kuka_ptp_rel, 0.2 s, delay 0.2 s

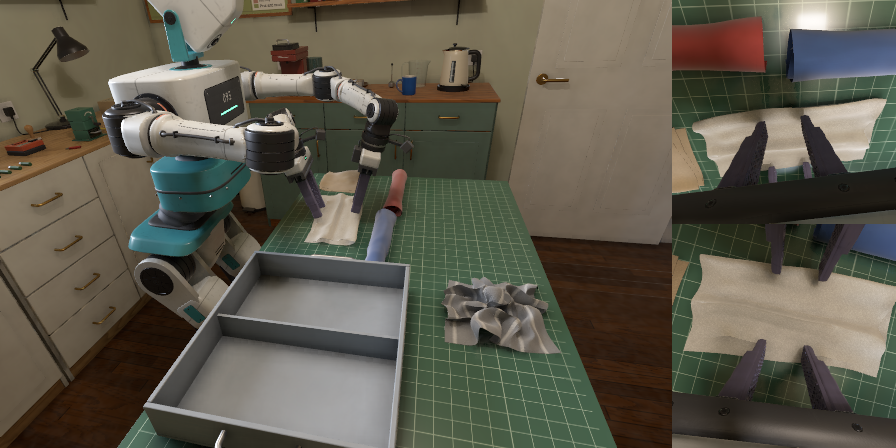R joints 87 13 -98 121 -114 89 106, 361 2 24, 30 2 -95, 5 -100 0, 48. L joints 90 5 -96 62 106 -93 -120, 471 2 43, -26 -1 -97, 5 -100 0, 46. Torso joints 296. Base. Camera 589 -904 508, -17 85 -50, 98 17 -5

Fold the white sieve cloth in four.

R: PTP_REL {A1 -0.38, A2 0.10, A3 -0.47, A4 -0.21, A5 -0.61, A6 -0.36, A7 -0.11}
